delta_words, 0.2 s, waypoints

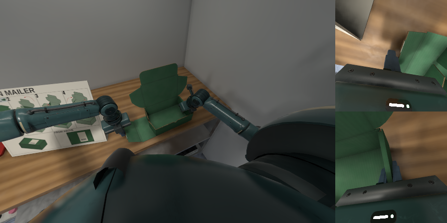R 96 524 468, -25 85 46, 89 1 46, 9. L -227 517 288, -1 100 0, 88 1 47, 0. Base. Head -20 50. Camera 546, 0 76 64, 100 0 0

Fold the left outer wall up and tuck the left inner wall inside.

R down 18 tipaway 1 tipleft 1 close 1 L right 19 up 26 away 11 tipaway 3 tipleft 2 open 1 B500500500 E500500
